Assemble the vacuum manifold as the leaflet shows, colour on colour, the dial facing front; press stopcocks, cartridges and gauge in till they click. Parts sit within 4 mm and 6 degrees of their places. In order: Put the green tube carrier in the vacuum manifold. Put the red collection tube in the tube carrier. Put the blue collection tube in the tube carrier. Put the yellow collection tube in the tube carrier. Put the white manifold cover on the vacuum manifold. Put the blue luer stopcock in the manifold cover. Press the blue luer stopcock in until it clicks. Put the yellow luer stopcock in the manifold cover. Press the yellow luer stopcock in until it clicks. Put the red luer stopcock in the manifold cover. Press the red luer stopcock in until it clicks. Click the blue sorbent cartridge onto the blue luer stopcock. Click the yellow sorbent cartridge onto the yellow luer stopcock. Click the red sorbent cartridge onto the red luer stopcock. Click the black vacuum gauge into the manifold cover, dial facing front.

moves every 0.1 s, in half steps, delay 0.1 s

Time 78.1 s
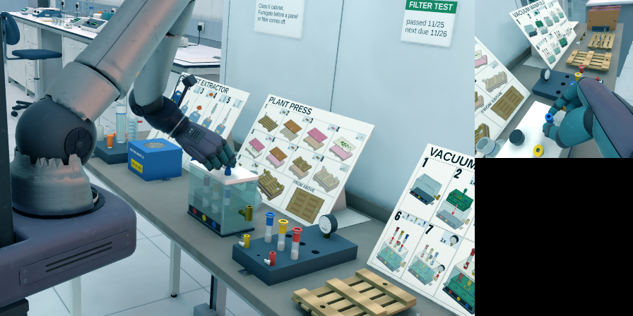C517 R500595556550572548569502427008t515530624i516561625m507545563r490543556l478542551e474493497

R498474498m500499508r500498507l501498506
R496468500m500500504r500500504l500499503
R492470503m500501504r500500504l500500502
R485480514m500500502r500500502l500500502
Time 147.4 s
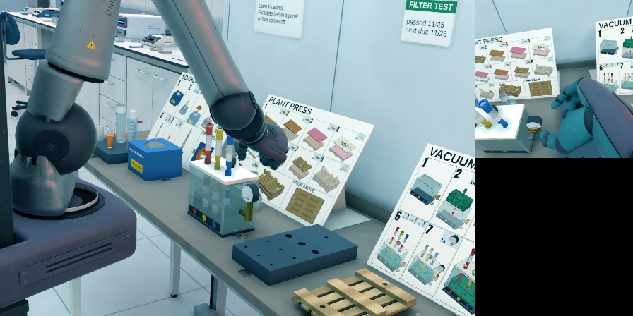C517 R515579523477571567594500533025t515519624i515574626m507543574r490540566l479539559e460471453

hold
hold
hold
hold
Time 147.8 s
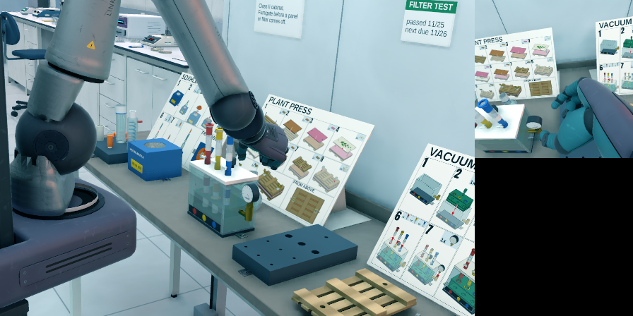C517 R515579523477571567594500533025t515519624i515574626m507543574r490540566l479539559e460471453

hold
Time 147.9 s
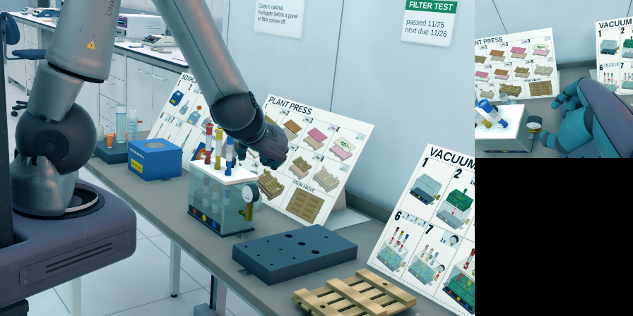C517 R515579523477571567594500533025t515519624i515574626m507543574r490540566l479539559e460471453

hold
hold
hold
hold
hold
hold
hold
hold
hold
hold
hold
hold
hold
hold
hold
R500498498
done
